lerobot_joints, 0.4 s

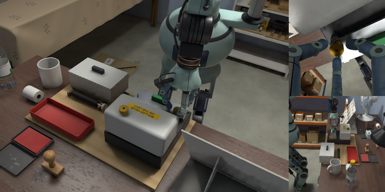R joints -4 28 119 -5 20 168, 424 24 123, 8 -2 -100, -93 -35 -7, 36, tips 0 -26 146, 22 13 146, -22 13 146. Torso joints 273. Base. Camera 997 74 648, -73 -20 -65, -30 95 5
{"j1.pos": -3.8, "j2.pos": 27.7, "j3.pos": 119.4, "j4.pos": -5.3, "j5.pos": 20.3, "j6.pos": 168.1, "grip.pos": 25, "thumb_x.pos": 0.0, "thumb_y.pos": -26.1, "thumb_z.pos": 146.2, "index_x.pos": 22.4, "index_y.pos": 13.2, "index_z.pos": 146.3, "middle_x.pos": -22.0, "middle_y.pos": 12.9, "middle_z.pos": 146.3, "t1.pos": 273.3, "forward.pos": 0.0, "left.pos": 0.0, "turn_left.pos": 0.0}

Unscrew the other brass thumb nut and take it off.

{"j1.pos": -3.8, "j2.pos": 28.4, "j3.pos": 119.4, "j4.pos": -5.5, "j5.pos": 19.3, "j6.pos": 168.4, "grip.pos": 24, "thumb_x.pos": 0.0, "thumb_y.pos": -24.1, "thumb_z.pos": 146.2, "index_x.pos": 20.5, "index_y.pos": 12.3, "index_z.pos": 146.3, "middle_x.pos": -20.5, "middle_y.pos": 12.0, "middle_z.pos": 146.3, "t1.pos": 273.3, "forward.pos": 0.0, "left.pos": 0.2, "turn_left.pos": 0.0}
